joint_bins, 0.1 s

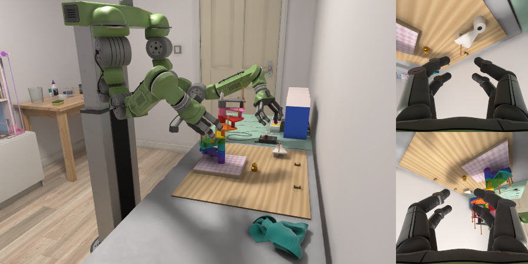R joints 36 -22 88 54 106 -144 -102, 497 -283 1013, 41 58 -71, -82 57 0, 44, tips 18 -30 147, 18 30 146, -18 29 146, -18 -30 147. L joints 9 11 46 58 70 -112 -104, 663 146 943, 40 -50 -77, 77 64 -1, 45, tips 18 30 146, 18 -31 146, -18 -30 147, -18 29 147. Torso joints 679. Base. Camera 762 -1156 1310, -32 89 -31, 94 33 -1

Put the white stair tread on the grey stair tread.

128 128 128 128 128 128 128 89 128 128 128 128 128 128 128 128 128 128 128 128 133 142 113 114 128 134 108 90 128 128 128 128 128 128 128 128 128 128 128 128 128 128 128 128
